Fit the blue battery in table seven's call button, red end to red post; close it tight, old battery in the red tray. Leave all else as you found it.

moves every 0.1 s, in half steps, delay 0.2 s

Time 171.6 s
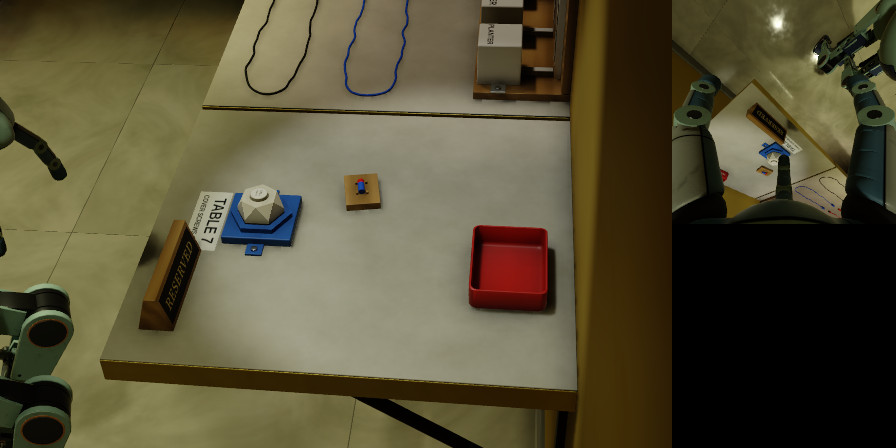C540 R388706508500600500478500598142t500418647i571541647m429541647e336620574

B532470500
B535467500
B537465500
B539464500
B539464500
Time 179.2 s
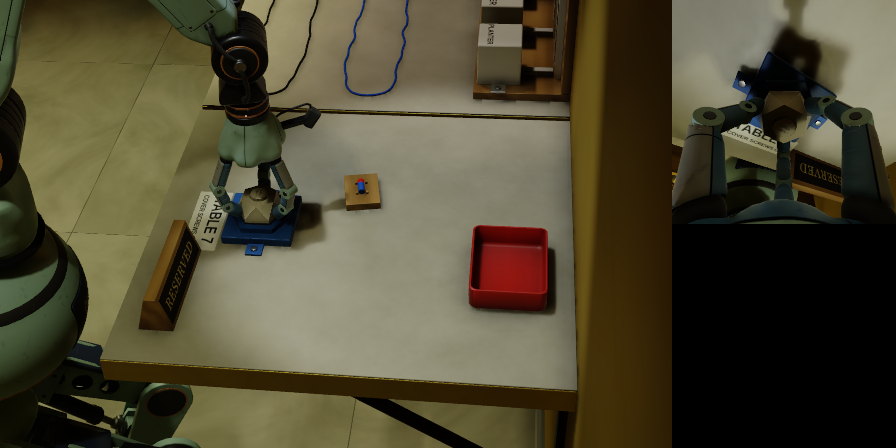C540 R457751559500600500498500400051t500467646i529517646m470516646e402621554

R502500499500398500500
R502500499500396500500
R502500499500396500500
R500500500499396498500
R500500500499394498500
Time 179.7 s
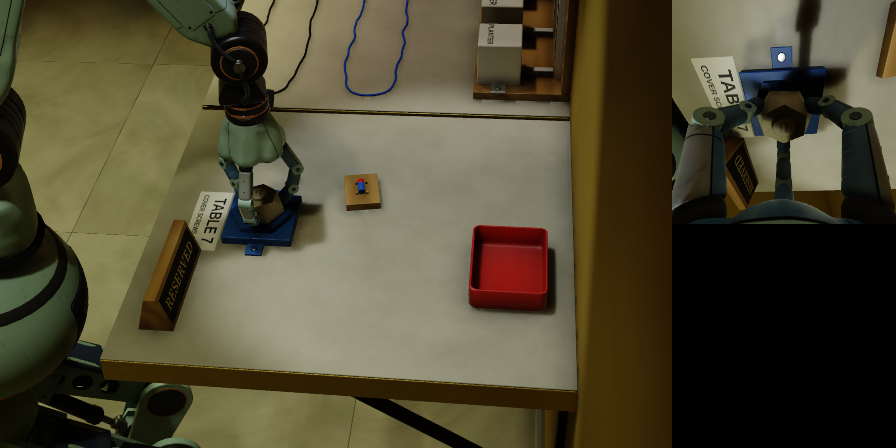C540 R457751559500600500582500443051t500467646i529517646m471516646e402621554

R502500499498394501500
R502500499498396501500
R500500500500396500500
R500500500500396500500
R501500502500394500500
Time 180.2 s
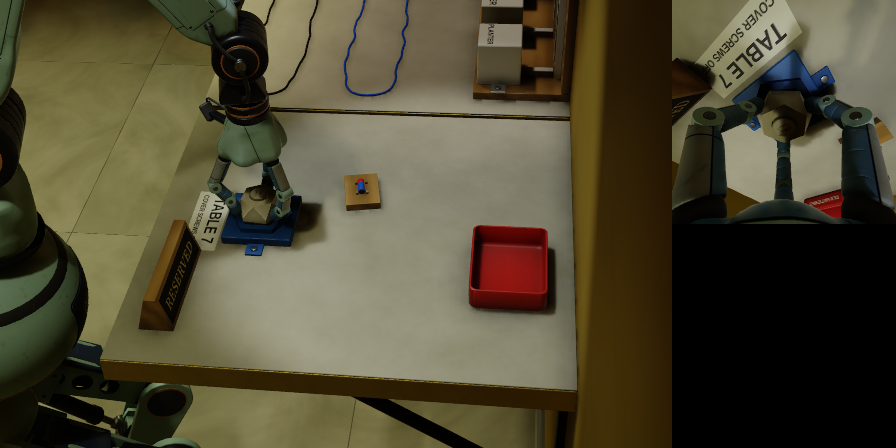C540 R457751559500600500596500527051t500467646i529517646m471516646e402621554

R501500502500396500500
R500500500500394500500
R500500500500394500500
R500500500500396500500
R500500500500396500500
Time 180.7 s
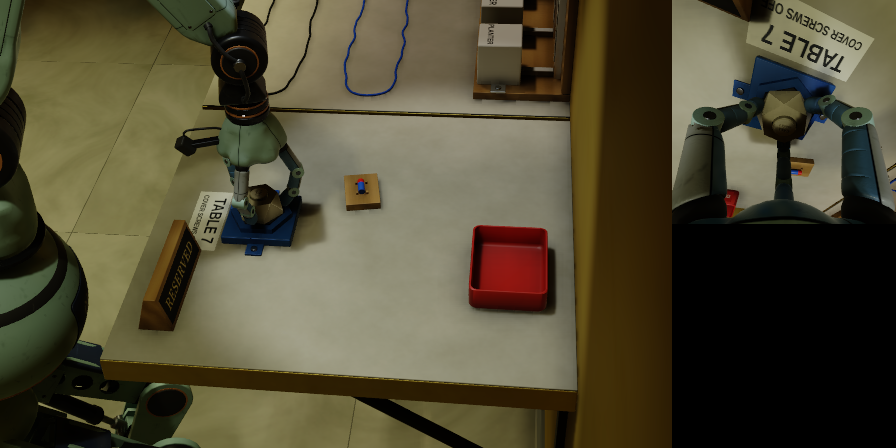C540 R457751559500600500531500595051t500467646i529517646m471516646e402621554

R500500500500396500500
R500500500500396500500
R500500500500396500500
R500500500500396500500
R500500500500404500500
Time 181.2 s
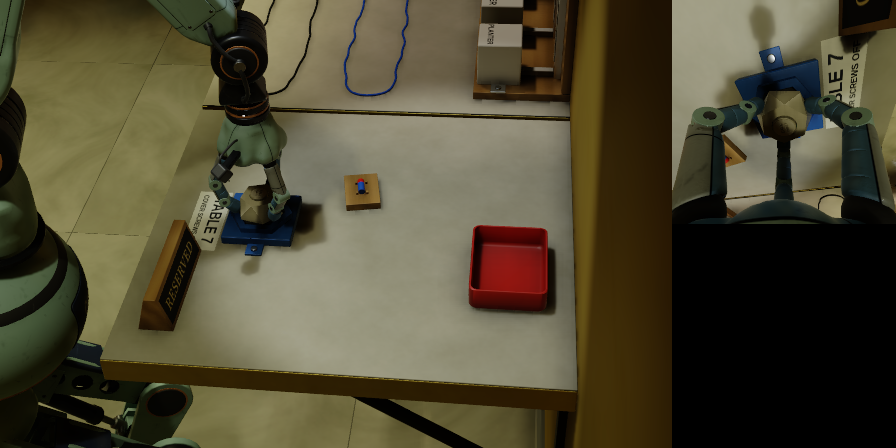C540 R457751559500600500431500572051t500467646i529517646m471516646e402621554

R500500500500440500500
R500500500500476500500
hold
hold
Rt500518494i480486492m523488491
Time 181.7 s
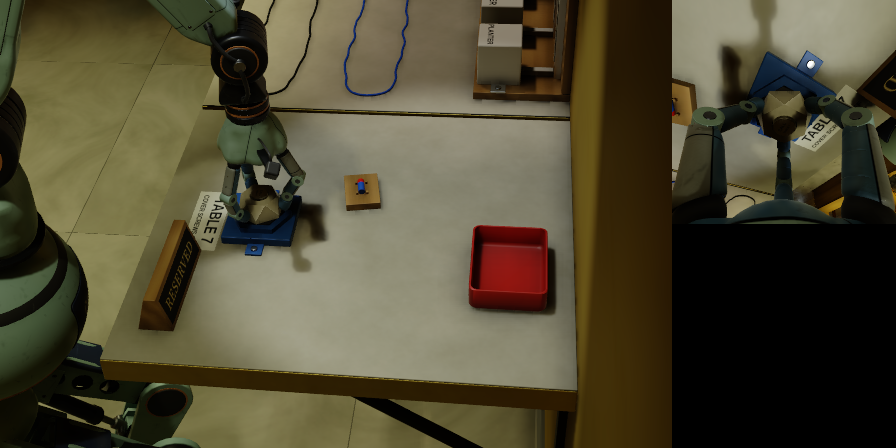C540 R457751559500600500401500514051t500467646i529517646m471517646e402621553

Rt500506498i493495498m508496498
R500500500500502500500t500499500i501500500m499500500
R500500500500504500500t500497500i502501500m497501500
R500500500500512500500t500495500i504502500m496502500
R500500500500528500500t500491500i507504500m493504500
R500500500500560500500t500493500
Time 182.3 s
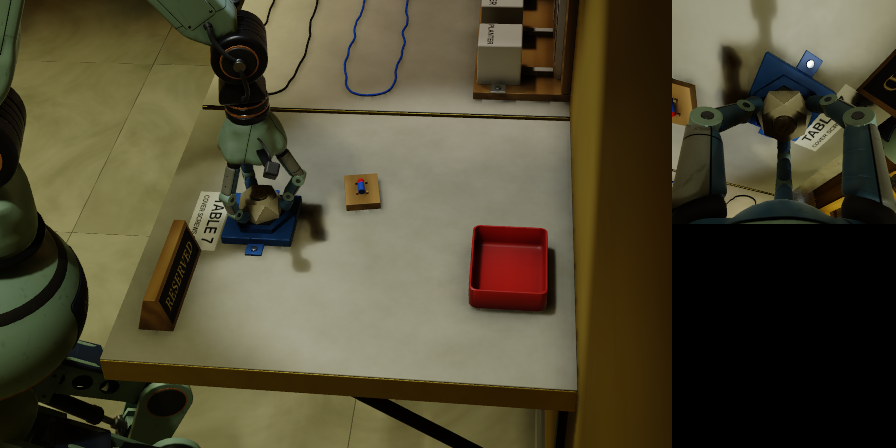C540 R457751559500600500401500516057t500464646i532518646m468518647e402621554

R500500500500592500500t500497500i503502500m497502500
R500500500500606500500
R500500500500608500500
R500500500500608500500
R500500500500608500500
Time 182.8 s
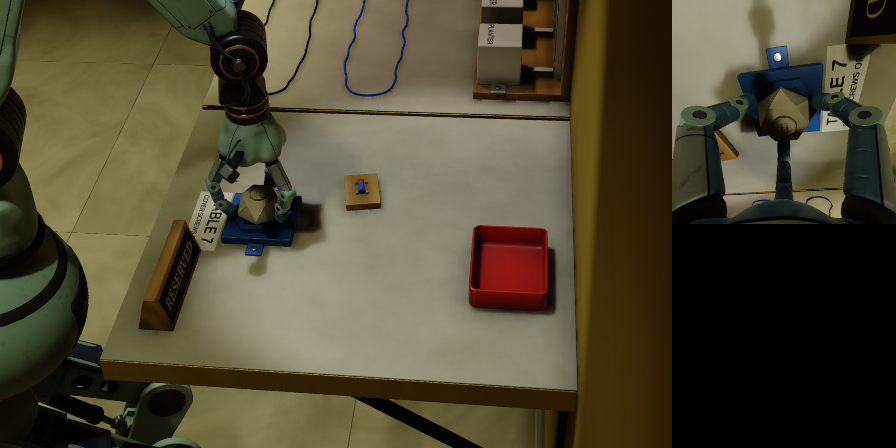C540 R457751559500600500437500578070t500457646i537521646m463521647e402621554

R500500500500608500500
R500500500500606500500
R500500500500608500500
R500500500502610499500
R500502500502608499500
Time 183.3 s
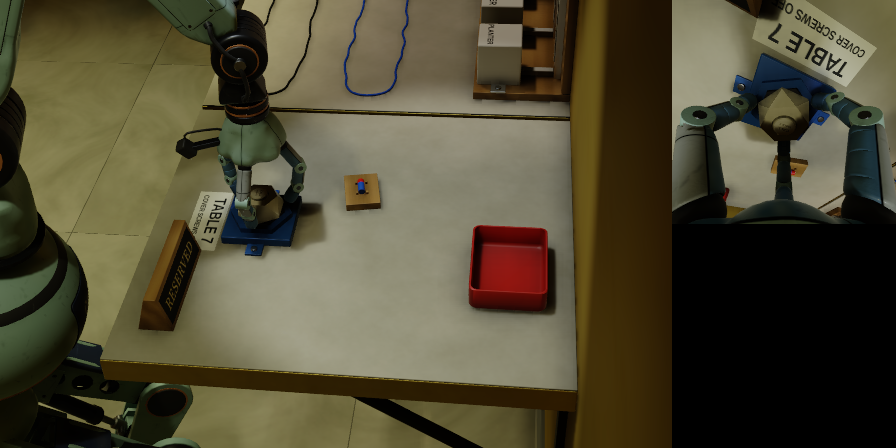C540 R457751559500600500533500594070t500457646i537521646m463521647e402621554

R500500500500608500500
R500500500500608500500
R500500500502608499500
R500500500502608499500
R500500500500606500500
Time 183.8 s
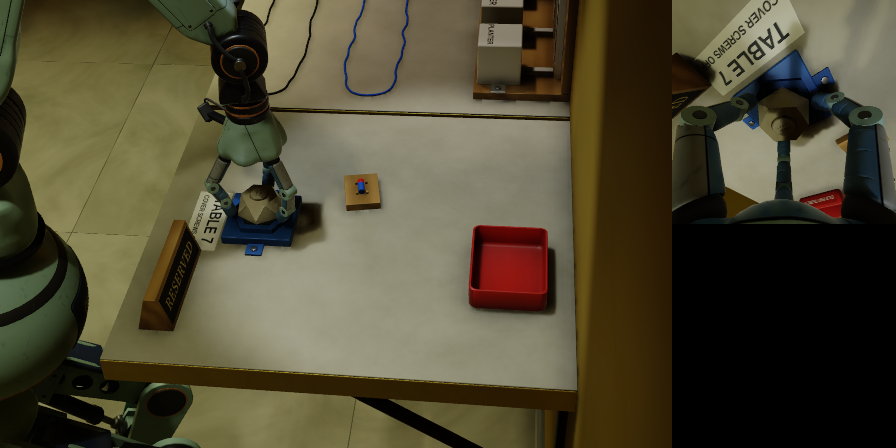C540 R457751559500600500595500531070t500457646i537521646m463521647e402621554

R500500500500608500500
R500500500500608500500
R500500500502608499500
R500500500502600499500
R500500500500562500500
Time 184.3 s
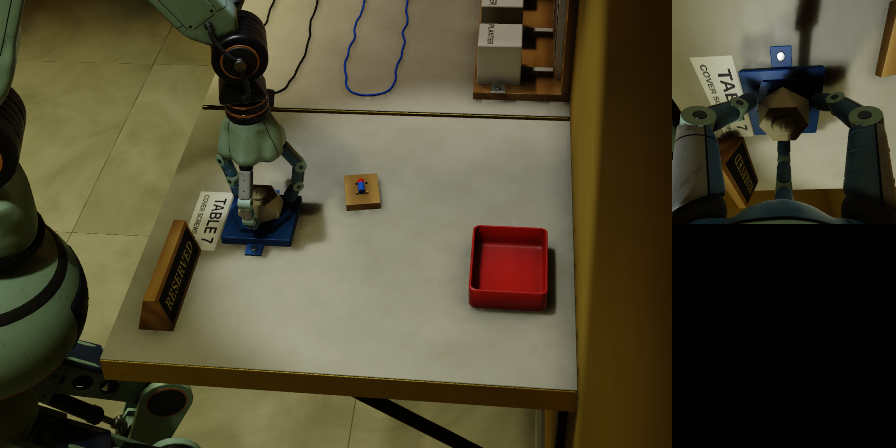C540 R457751559500600500569500428070t500457646i537521646m463521647e402621554

hold
R500500500500502500500
hold
R500500500500500500500t500505500i496498500m505497500
hold
Rt500505500i496498500
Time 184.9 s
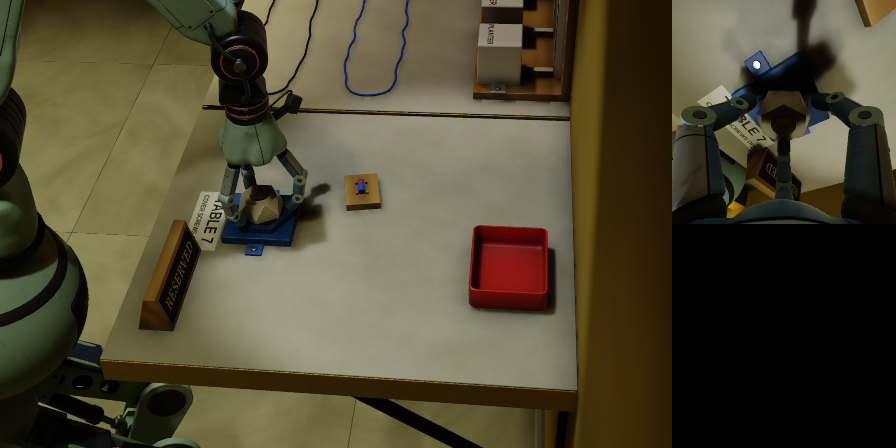C540 R457751559500600500538500407070t500457646i537521646m463521647e402621554

Rt500505500i496498500m505497499
Rt500505500i496498500m505497499
Rt500505500i496498500m505497500
R500500500500498500500t500499500i496498500m500501500
R500500500500496500500t500503499i497498499m504498499
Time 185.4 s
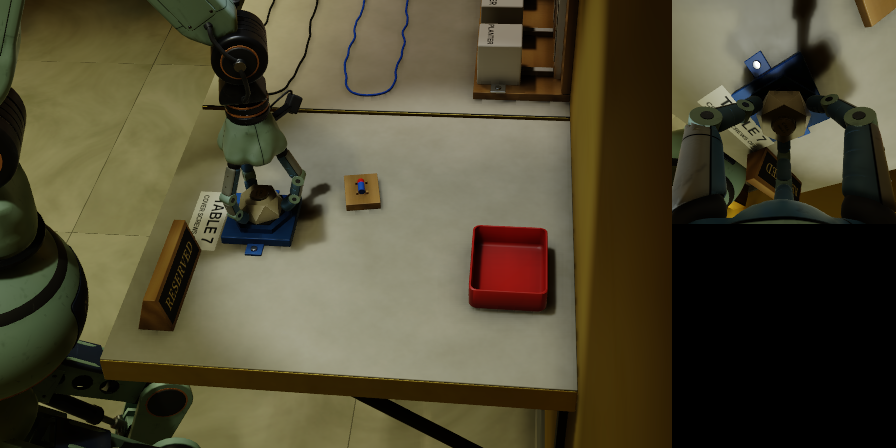C540 R457751559500600500538500407056t500464647i531518646m469518647e402621554

R500500500500492500500t500510497i490494497m511493496
R500500500500474500500t500516495i483490494m519489493
R500500500500450500500t500517495i481489493m520489492
R500500500500424500500i482489493m520489492
R500500500500406500500
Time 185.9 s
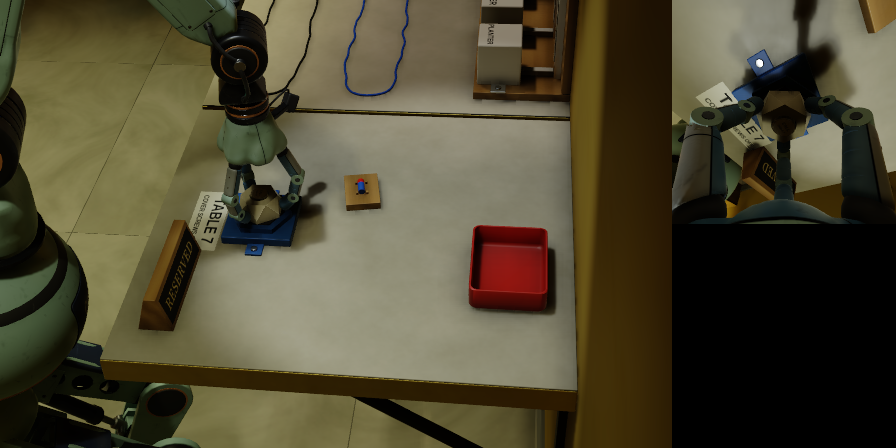C540 R457751559500600500547500412052t500466646i529517646m470517646e402621554

R500500500500398500500
R500500500500396500500t500515495
R500500500500396500500
R500500500498394501500
R500500500498396501500
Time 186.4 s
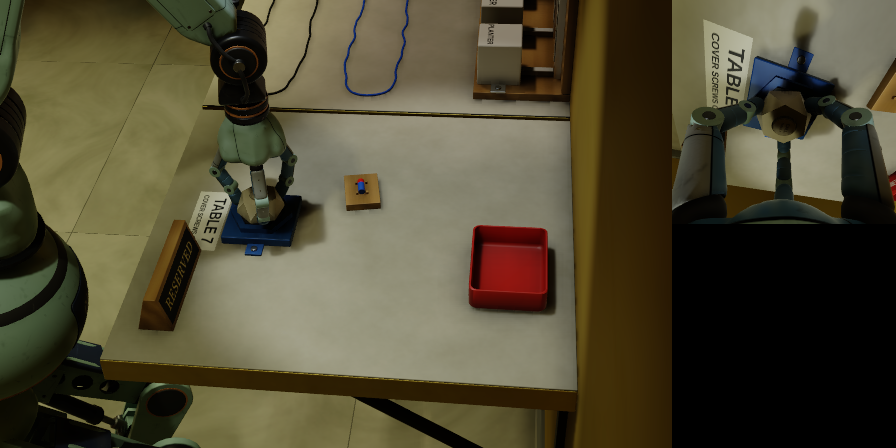C540 R457751559500600500597500477052t500466646i529518646m471517646e402621553

R500500500500396500500
R500500500500394500500
R500500500500394500500
R500500500500394500500
R500500500500396500500
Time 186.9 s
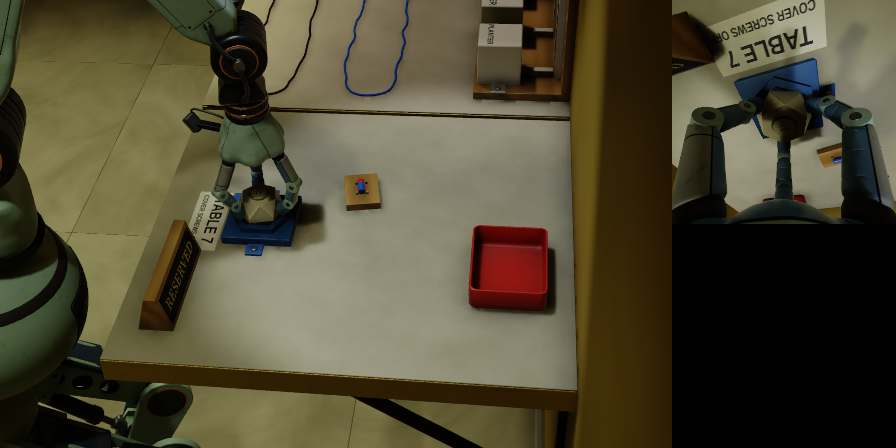C540 R457751559500600500573500568052t500466646i529518646m471517646e402621554

R500500500500396500500
R500500500500394500500
R500500500500394500500
R500500500499396498500
R500500500499396498500
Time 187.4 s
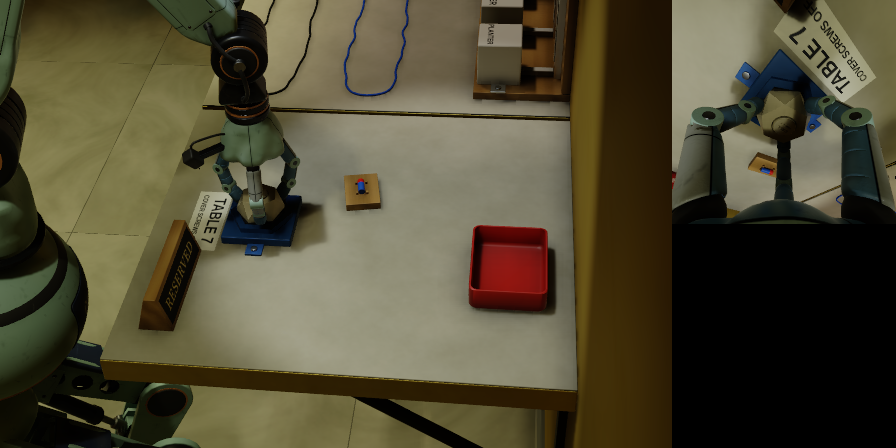C540 R457751559500600501483499599052t500466646i529517646m471517646e402621553

R500500500500396500500
R500500500500396500500
R500500500500402500500
R500500500500440500500
R500500500500478500500
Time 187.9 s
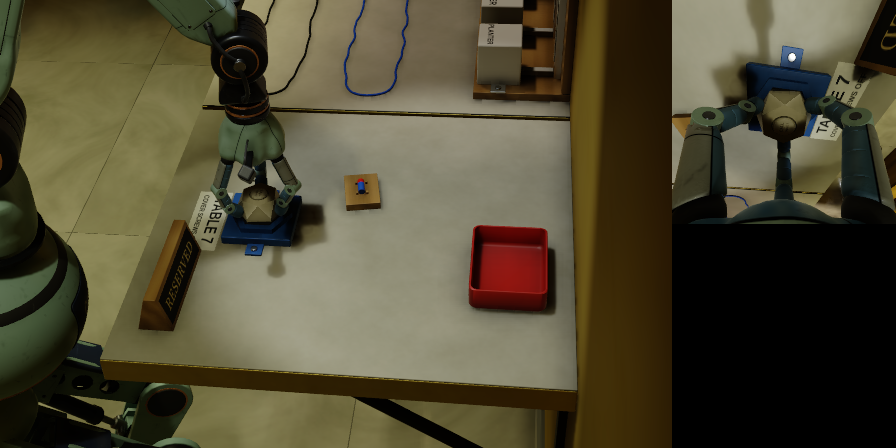C540 R457751559500600500409500541052t500466646i529518646m471517646e402621553

hold
Ri483488493
Rt500512497i487491495m515491495
Rt500504499i495497499m505497499
Rt500499500i501501500m499500500
R500500500500502500500t500497500i503502500m497502500
R500500500500504500500t500495500i504502500m496502500
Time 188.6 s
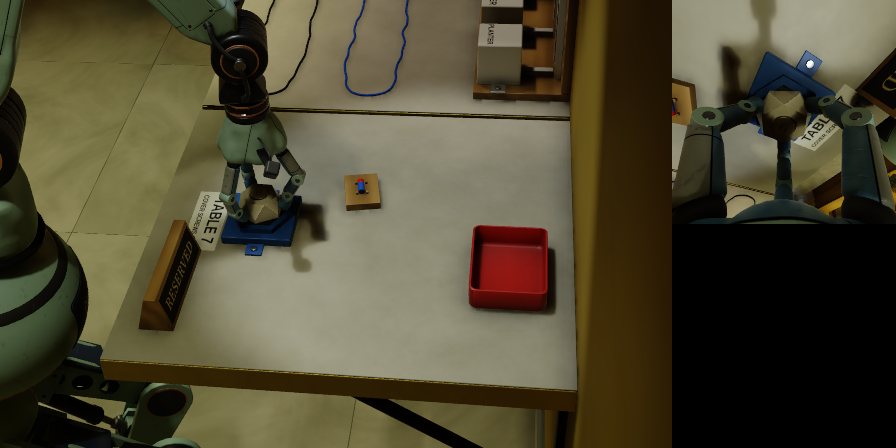C540 R457751559500600500401500515053t500466646i529518646m470517646e402621553

R500500500500512500500t500492500i507504500m493504500
R500500500500528500500t500494500i505503500m495503500
R500500500500558500500t500497500
R500500500500584500500i501500500
R500500500500598500500
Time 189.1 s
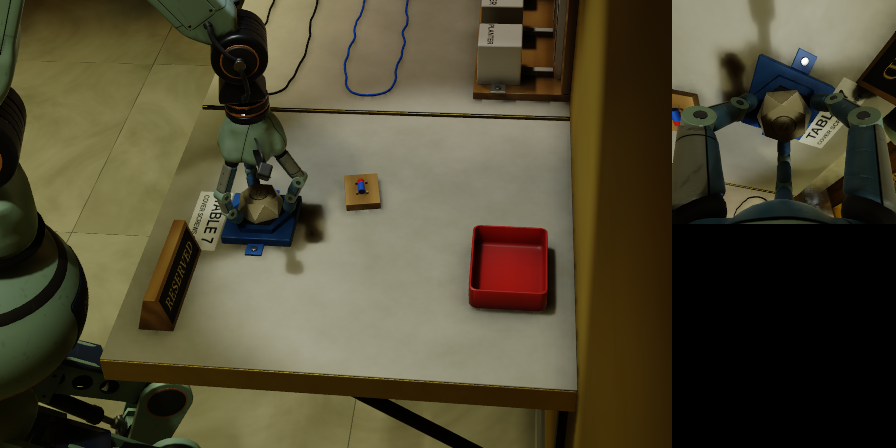C540 R457751559500600500403500526068t500458646i536521646m464521647e402621553

R500500500500602500500
R500500500500602500500
R500500500500600500500
R500500500500600500500
R501500502500602500500
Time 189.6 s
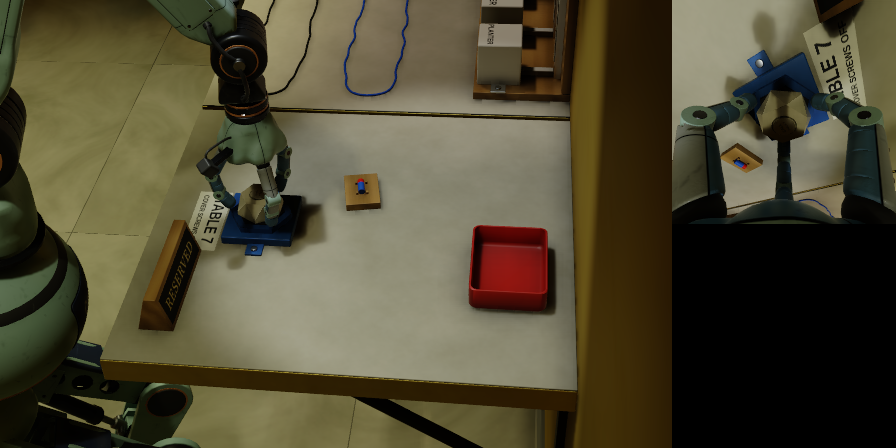C540 R457751559500600500467500594070t500457646i537521646m463521647e402621553

R501500502500600500500
R500500500500600500500
R500500500500600500500
R500500500500600500500
R500502500502602499500
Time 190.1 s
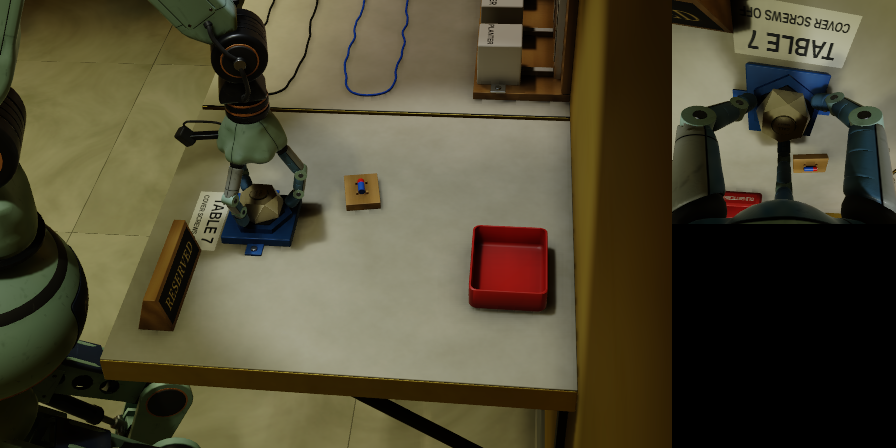C540 R457750559500600500558500581070t500457646i537521646m463521647e402621554

R500502500502602499500
R500500500500600500500
R500498500500594500500
R500500500500558500500
hold
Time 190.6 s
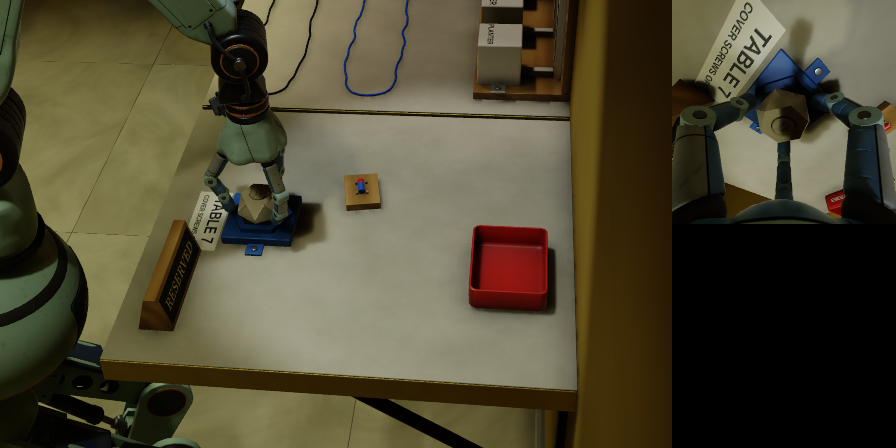C540 R457751559500600500600500509070t500457646i537521646m463521647e402621554

hold
R500500500500500500500
hold
Rt500505500i496498500m504498500
hold
Rt500505500i496497500m504498500
Rt500505500i496497500m504497500
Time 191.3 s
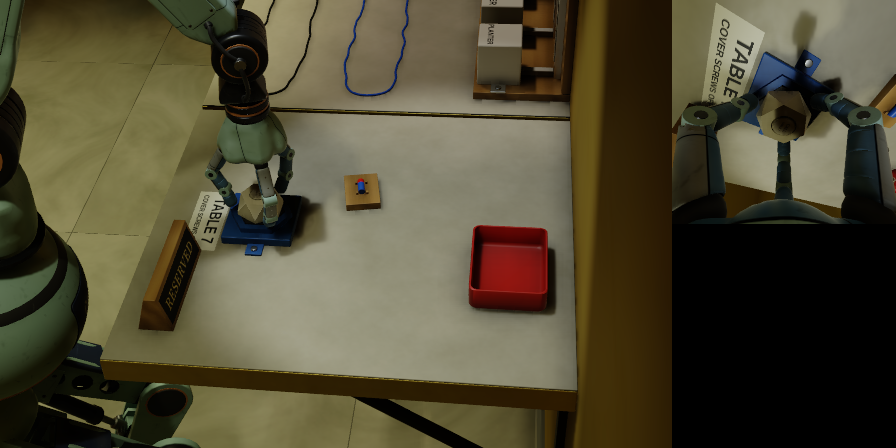C540 R457751559500600500599500483066t500460647i535521646m464521647e402621554

Rt500505500i496498500m504497500
Rt500505500i496498500m504497500
R500500500500498500500t500499500i500500501m504498500
R500500500500496500500t500504499i495497499m505498499
R500500500500492500500t500510497i488493496m512493496
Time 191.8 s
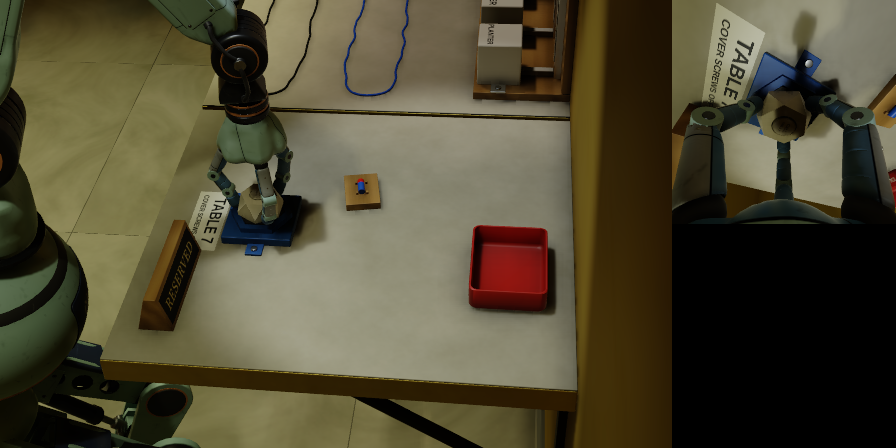C540 R457751559500600500599500483055t500465647i531518647m469518647e402621554

R500500500500474500500t500517495i481489493m519490493
R500500500500452500500t500516495i481488492m520489492
R500500500500428500500
R500500500500410500500
R500498500500402500500
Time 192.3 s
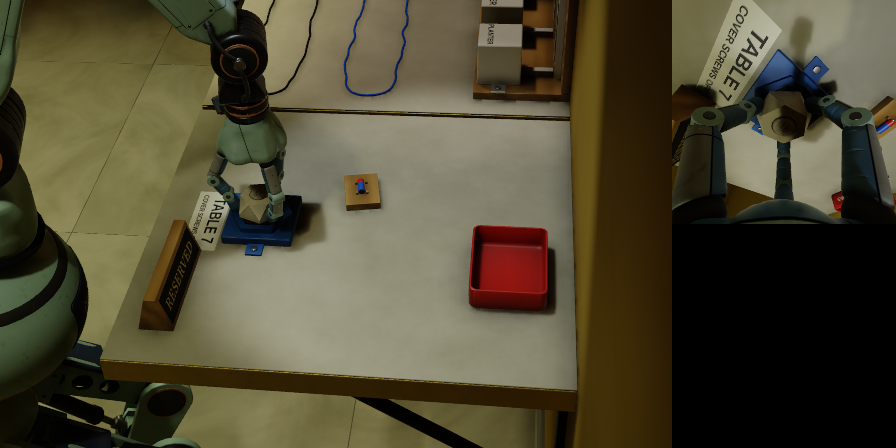C540 R457751559500600500599500510052t500466646i529517646m470517646e402621554

R500498500500402500500
R500500500500402500500
R500500500500404500500
R500500500500402500500
R500500500500404500500
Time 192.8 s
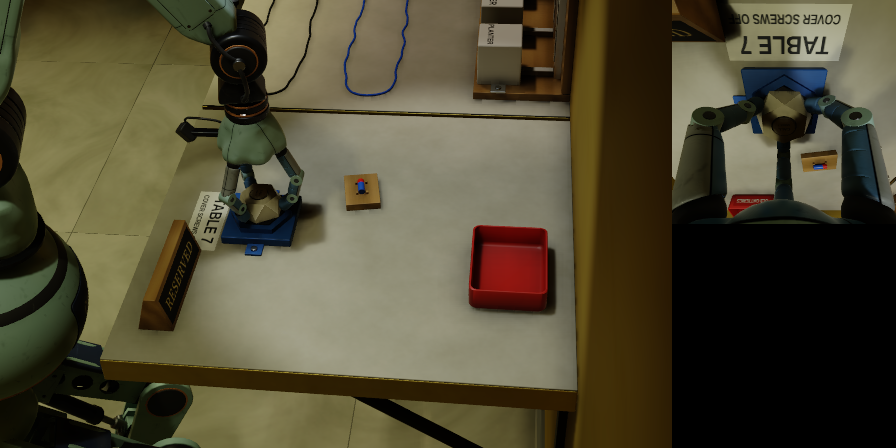C540 R457751559500600500553500585052t500466646i529517646m470517646e402621553

R500500500500402500500
R500500500500402500500
R500500500500402500500
R500500500500402500500
R500500500500402500500
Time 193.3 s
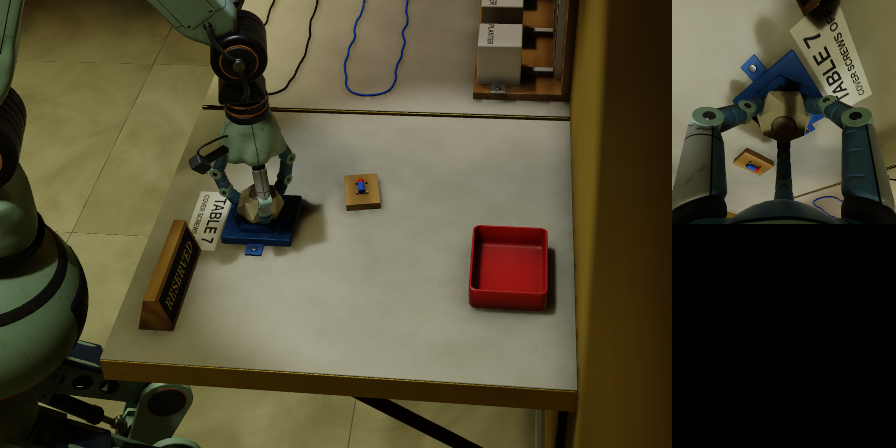C540 R457751559500600501474500597052t500466646i529517646m470517646e402621553

R500498500500406500500
R500498500500416500500
R500496500499428498500
R500492500499444498500
R500490500500458500500
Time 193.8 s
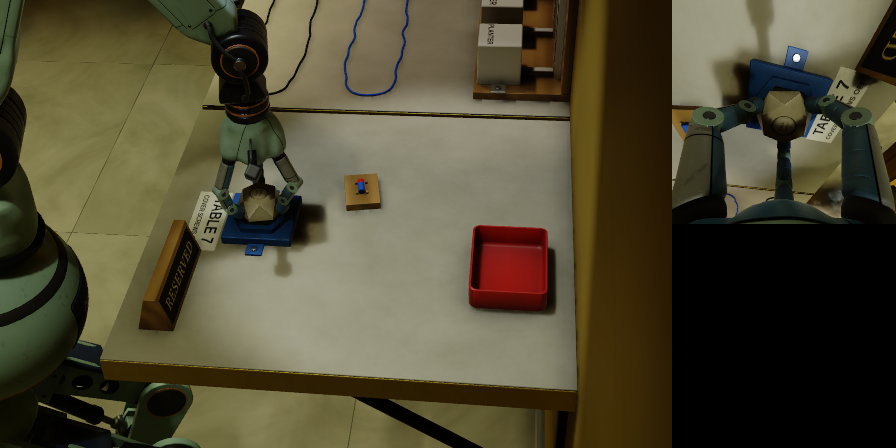C540 R457750559500600500407500536052t500466646i529517646m471517646e402621553

R500494500500478500500
R500500500500494500500
hold
R500500500
R500498500
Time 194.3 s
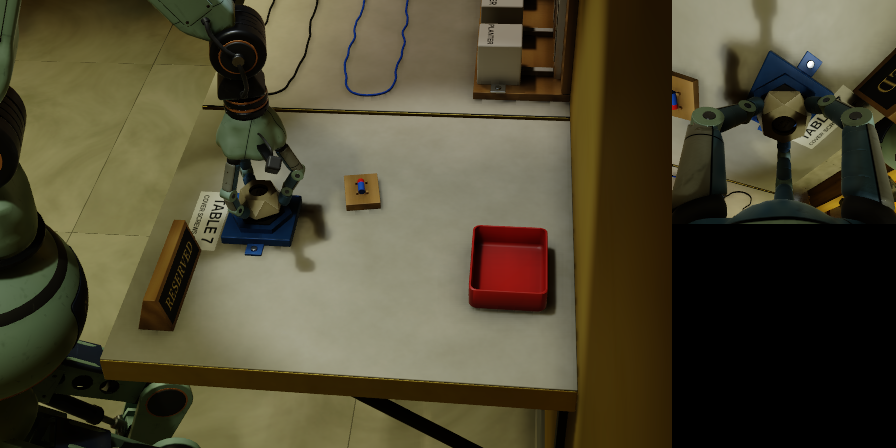C540 R457749559500600500401500511052t500466646i529517646m471517646e400620553

R500488500
R500478500
R500464500
R502456495500504500500
R508468465500526500500
R514488431501554502500
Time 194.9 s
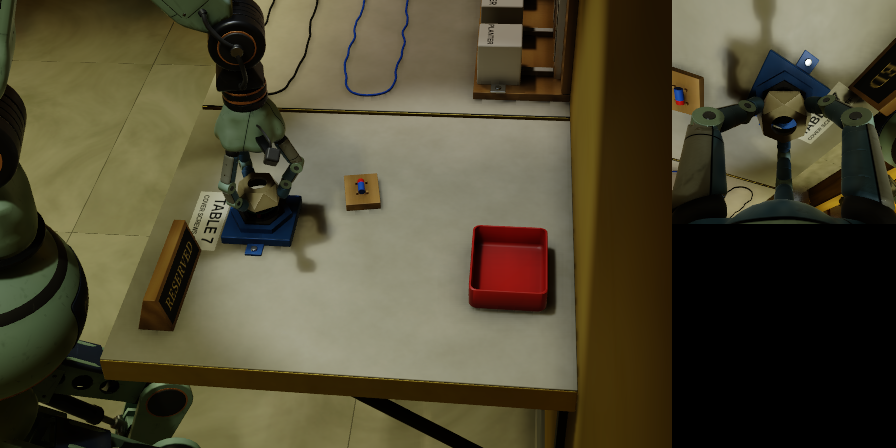C540 R457744559501600500401501511052t500466646i529517646m471517646e396619553

R521498404501574502500
R525502389498586501500
R522528397498582501500
R516554417498566501500
R511564448498542501500
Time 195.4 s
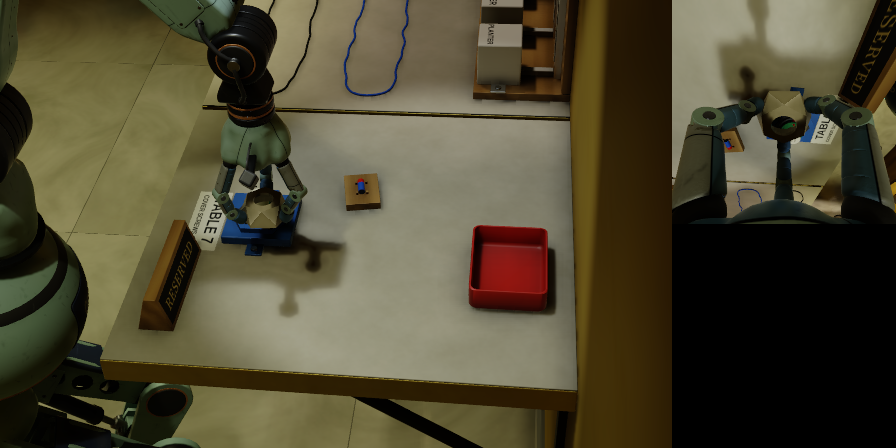C540 R460740543500600501415499552052t500466646i529517646m471517646e397619550

R506558475497520499500i482487493m518489493
R501546493
R499532498
R498520501
R500512500
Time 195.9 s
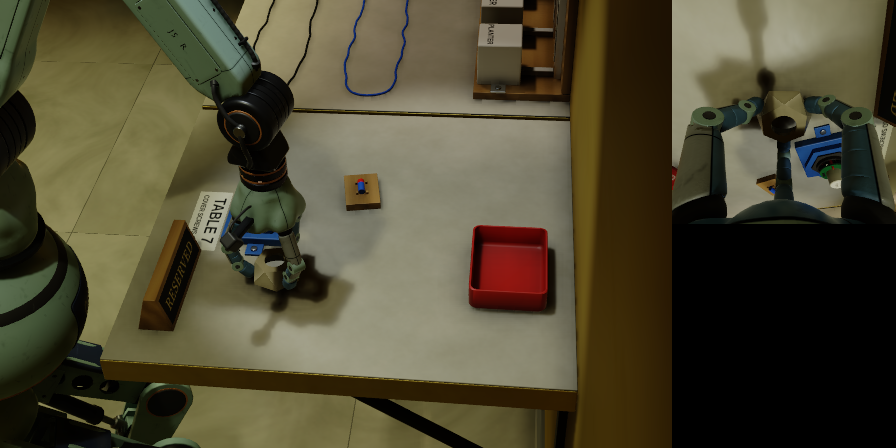C540 R464753528500600501444499583052t500466646i530517646m471517646e411625545

R500506500
hold
hold
Rt500512496i486491495m514492495
Rt500504499i495497499m505497499
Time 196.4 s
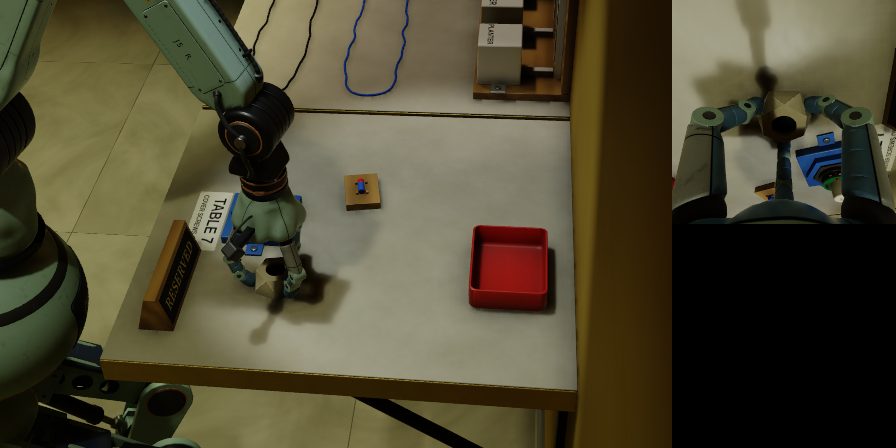C540 R464757528500600500444500583052t500466646i530517646m471517646e413626545

Rt500499500i501500500m499500500
R500498500500502500500t500497500i503501500m497502500
R500488500t500495500i504502500m496502500
R500476500t500491500i508505500m492505500
R498456501t500493500i506504500m494504500
R500440500i503503500
R500438500t500499500
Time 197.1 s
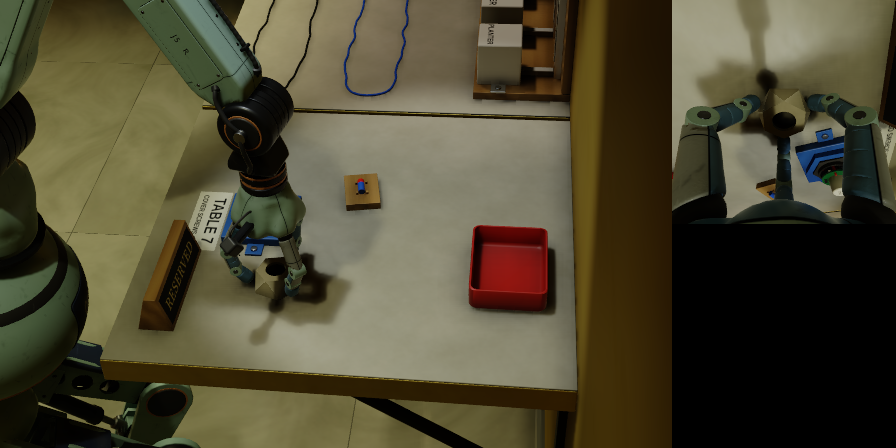C540 R464755528500600500445500583064t500460647i535519647m466520647e411625545

R500450500
R500472500
hold
hold
hold
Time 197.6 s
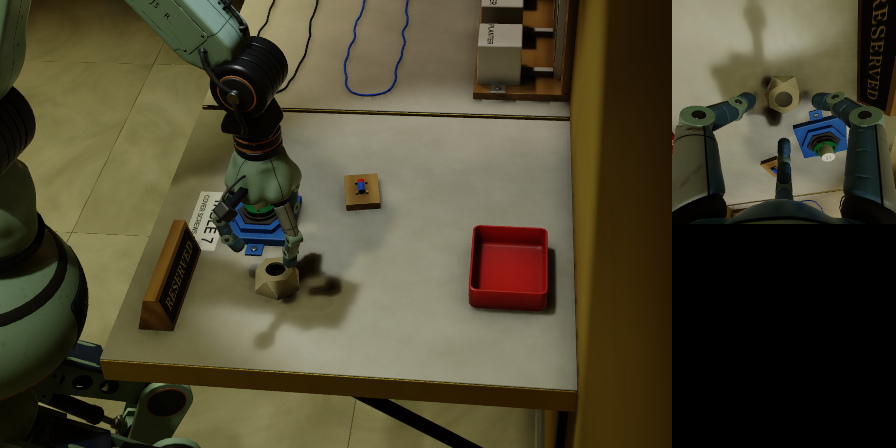C540 R463742528501600500445500583072t500456647i538522647m462522646e402621548

Rt500498501i502501501m498501501
Rt500489503i510505503m490505503
Rt500477503i521512503m479512503
Rt500473500i528516499m473516499
Rt500478498i523513497m478513497
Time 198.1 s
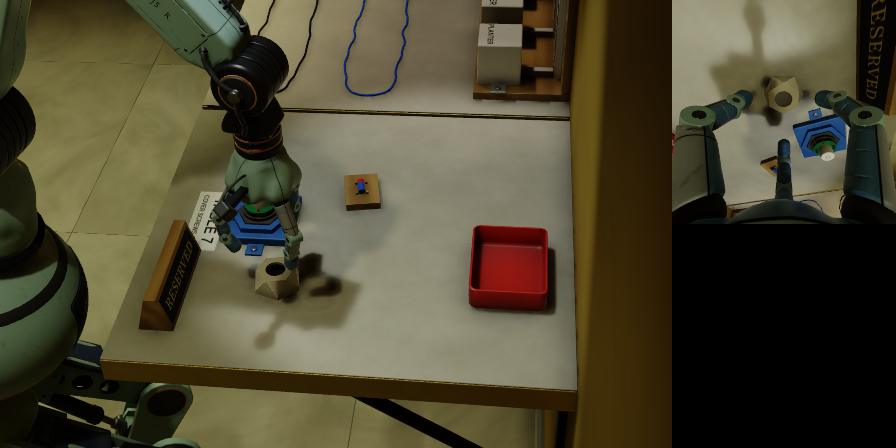C540 R463742528500600500445500583087t500448649i544525649m456525649e402621548

Rt500485497
Rt500490497
Rt500495498
Rt500499500
Rt500504501i497499500m503498500
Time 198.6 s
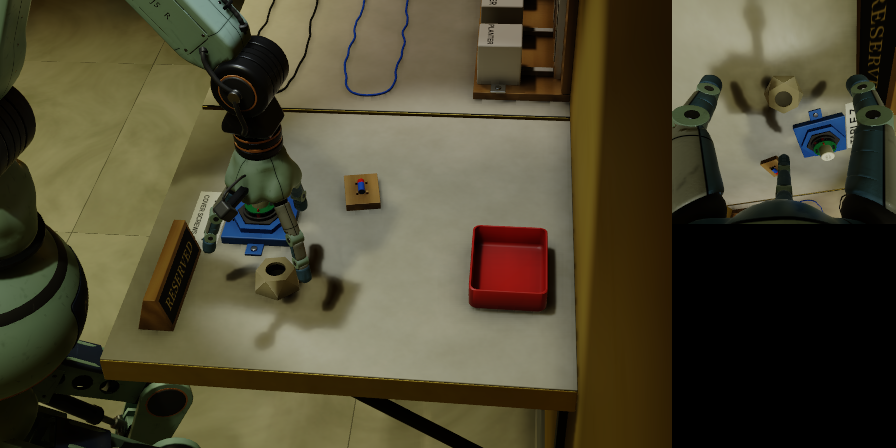C540 R463742528500600500445500583142t500418646i571541647m430541647e402621548

R497500517500518500500t500514501i490494500m510494500
R492500539500542500500t500512500m510494500
R488502554500558500500t500509499i492495499m509495499
R487502561500566500500t500506499i491495499m509495499
R486502564500570500500t500505500i491495500m509495500
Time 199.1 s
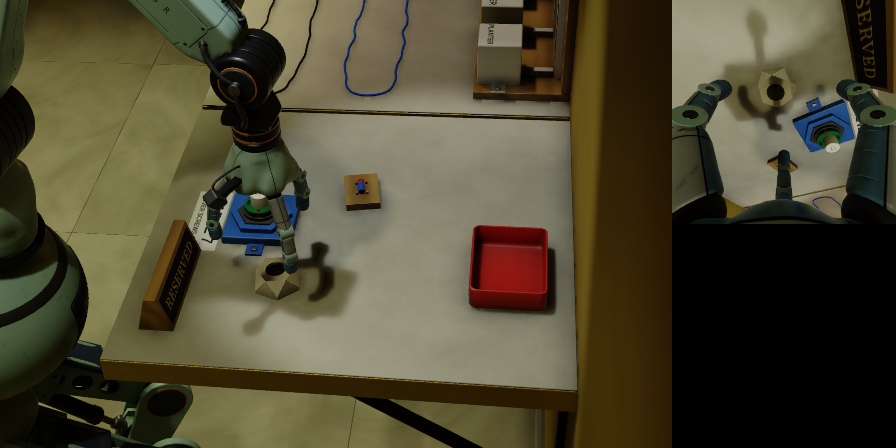C540 R462742533500600500463500593124t500430647i561535647m440535647e401621549

R488502563502570499500t500506500i490494500m510494500
R486502564502572499500t500507500i490494500m511494500
R486502564503572501500t500508500i490494500m510494500
R488502559503566501500t500508500i490494500m510494498
R489502552503556501500t500508500i490494496m510494494
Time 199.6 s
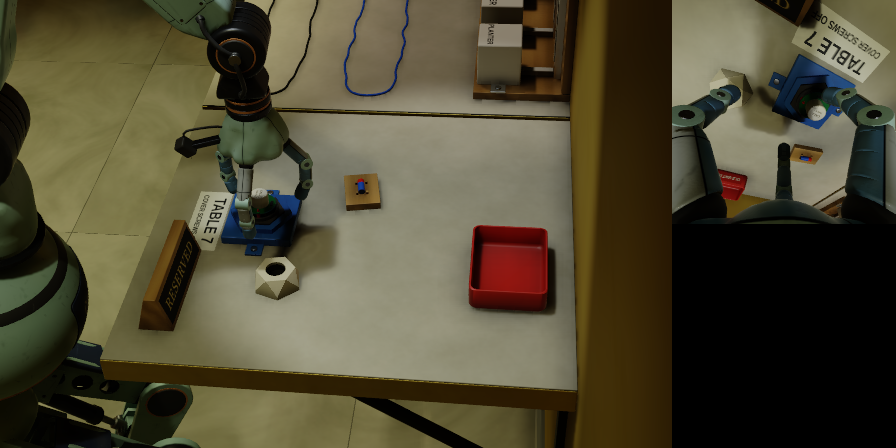C540 R459742549501600499521500598098t500439647i548528647m453527647e396619552

R493500532500536500500t500508500i489494491m510494490
R497500512t500509500i488494487m511494489
Rt500512495i490495490m510494492
Rt500512491i492496495m503498496
Rt500511488i498498498m502499498
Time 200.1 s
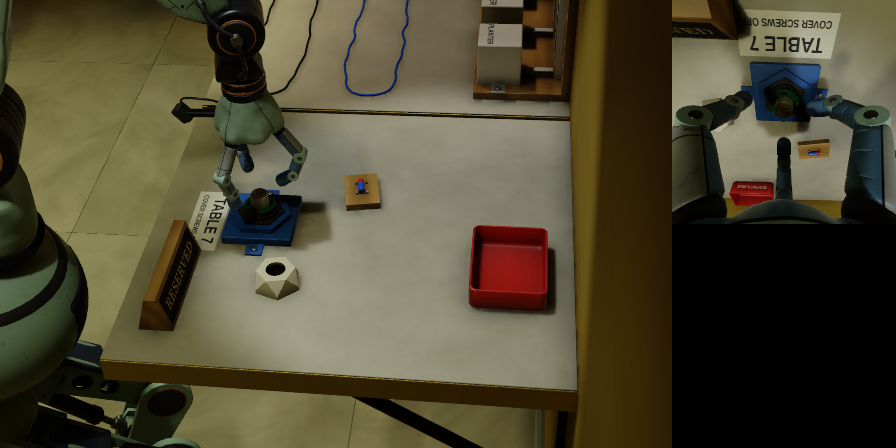C540 R457743559500600499559500581059t500454646i529517636m472516635e395619553

Rt500512491i498498500m502499500
Ri499499500m501500500
Rt500501503i495497498m504498498
Rt500494504i499500500m501499500
Rt500499498
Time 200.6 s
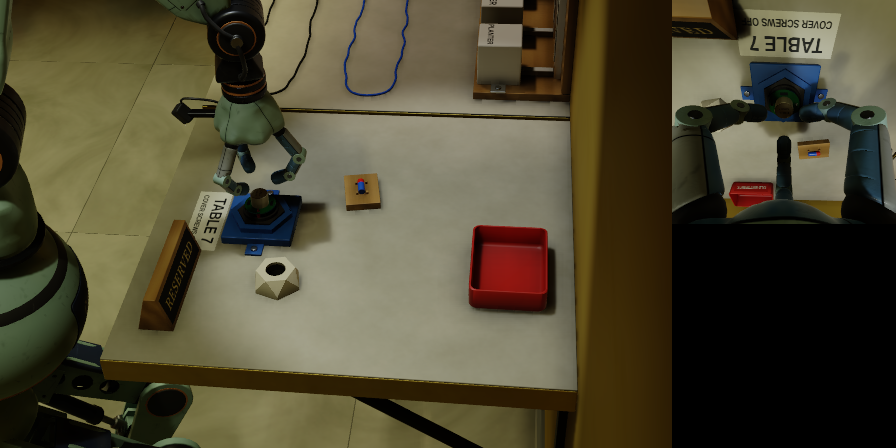C540 R457743559500600500558500581040t500472633i523513633m476514633e395619553

Rt500503496m500500501
R502506499t500504497
R503512501503500501500t500503499
R501526502t500502500
R500540500
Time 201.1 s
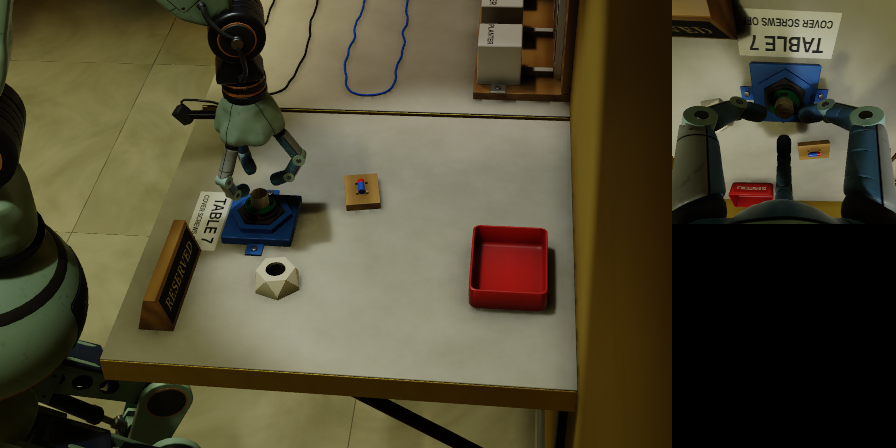C540 R457743559500600500558500581038t500471633i523513633m477513633e396619553

R500538500t500501500
R500524500
R500512500
hold
hold
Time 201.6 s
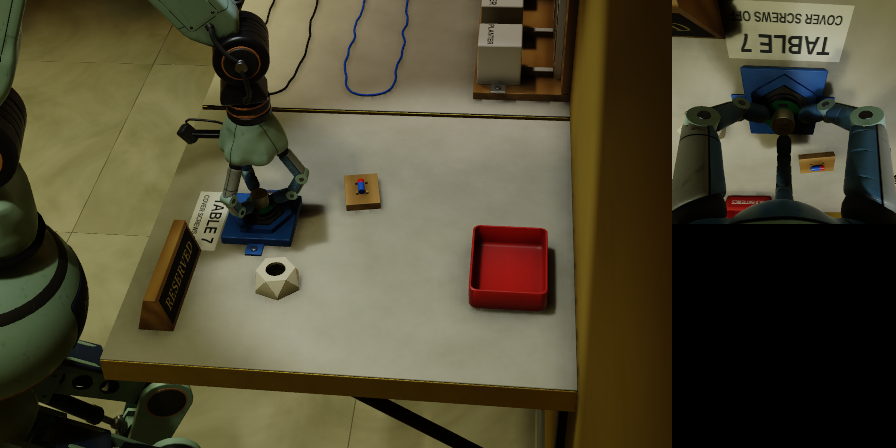C540 R457751560500600501558500581037t500473633i523513633m477513633e402621554

hold
Rt500505500i495497500m504497500
hold
Rt500504500i495497500m505497500
Rt500503500i495497500m505498500
Rt500503500i495497500m505498500
Rt500503500i495497500m505497500
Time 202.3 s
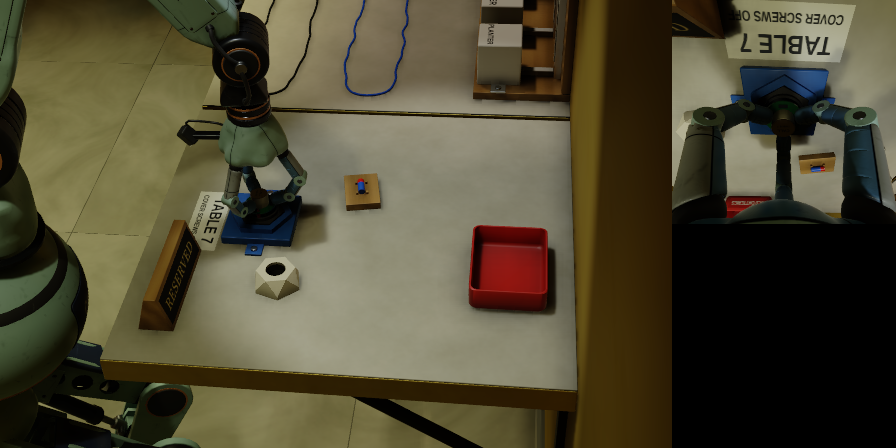C540 R457752559500600501558499581028t500478633i519511633m480511633e403621554

Rt500500499i499499499m501499499
Rt500502498i496498497m503498497
Rt500504497i493496495m506497495
Rt500505497i492496495m507496495
Ri493496495
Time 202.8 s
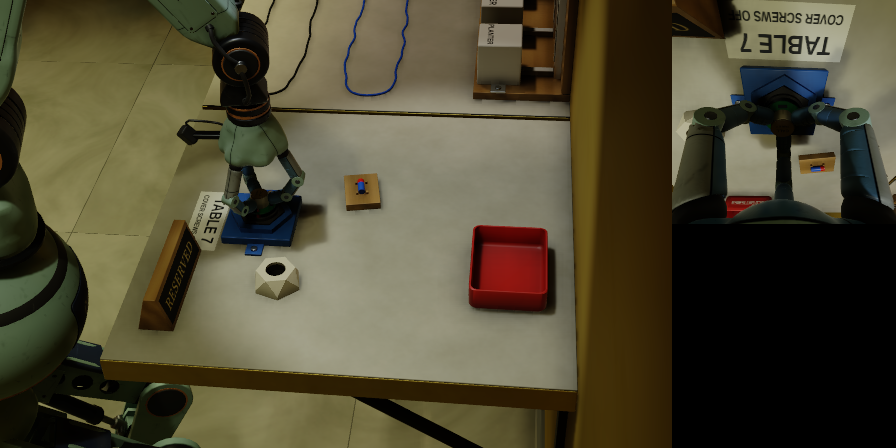C540 R457751559500600501558499581022t500479633i515509633m484509633e403621554

R500496500
R500490500
R500486500i494496496
R500482500
R500474500
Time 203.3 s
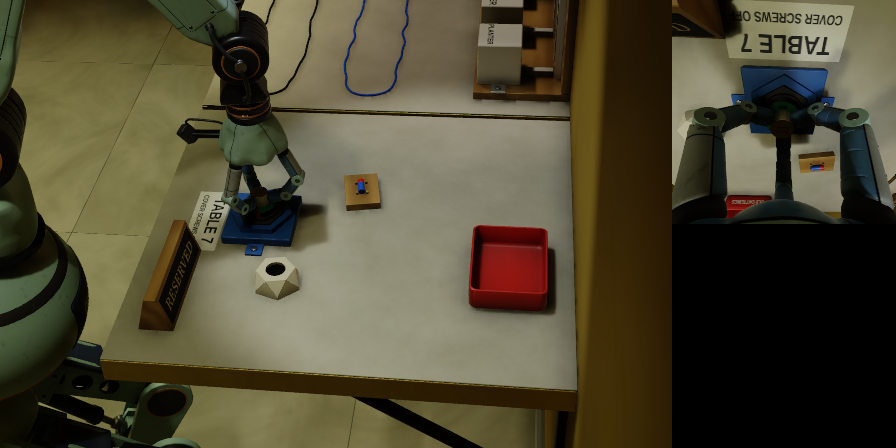C540 R457751560500600501558499581020t500480632i514508632m485508632e402621553

R513476494
R535486481
R564496467
R589500458
R594512455
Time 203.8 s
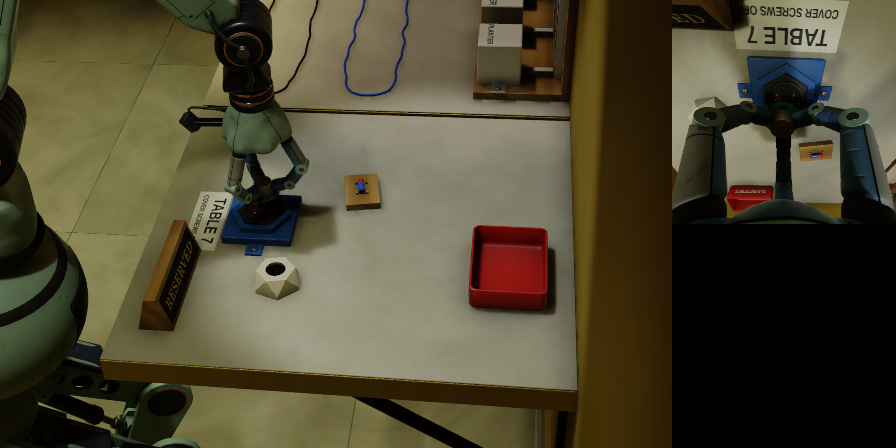C540 R459745559500600501558499581020t500480632i514508632m485508632e400621553

R586536457497500499500
R562552468
R534554484
R513546494
R502534499
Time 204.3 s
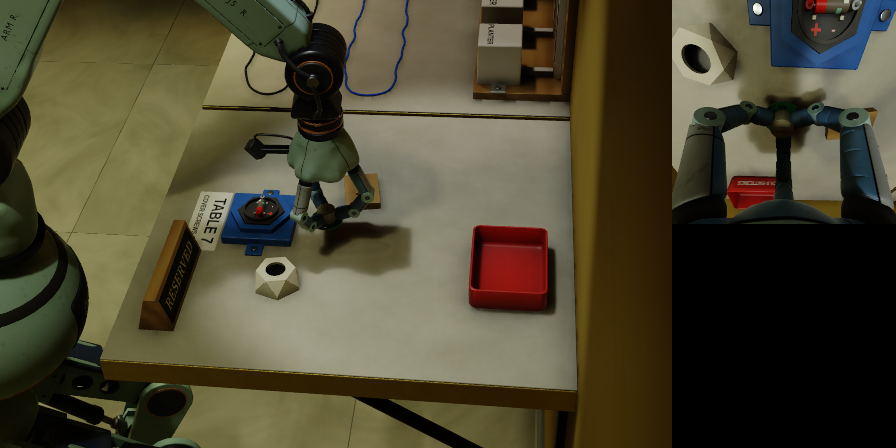C540 R481750548499600500558500581020t500480632i514508632m485508632e419630550

R500522500
R500516500
R500508500
hold
hold
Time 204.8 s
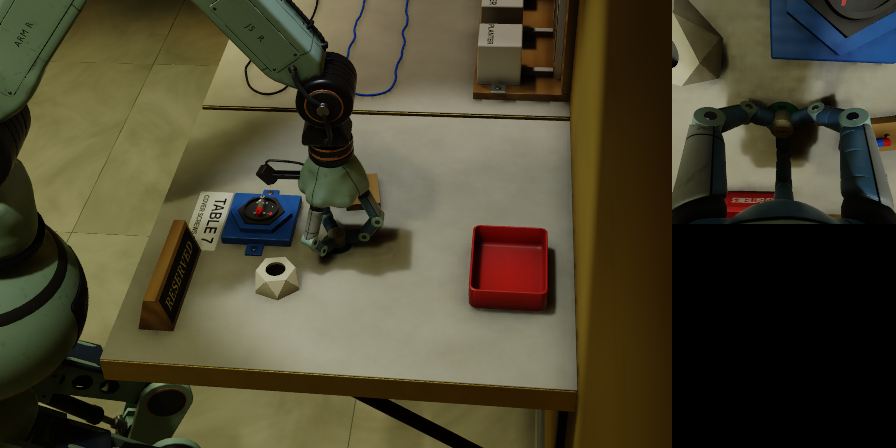C540 R484760546500600500558500581020t500480632i514508632m485508632e425634550

Rt500502499i497498498m503499498
Rt500500499i499500500m501500500
Rt500498500i502501500m498501500
Rt500496500i504502500m496502500
Rt500493501i508504500m494504500
Rt500496500i507504500
hold
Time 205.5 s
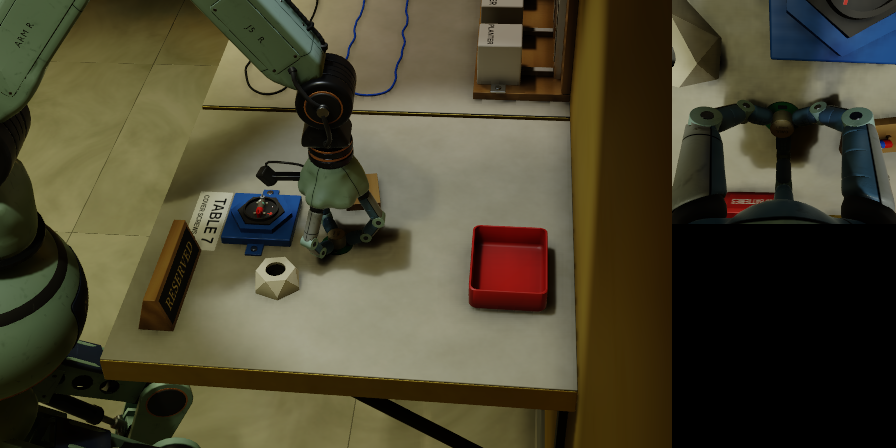C540 R484760546500600500558500581025t500478632i516509632m483509632e426634550

Ri501501500
R500496500
R500486500
R500472500
R500460500
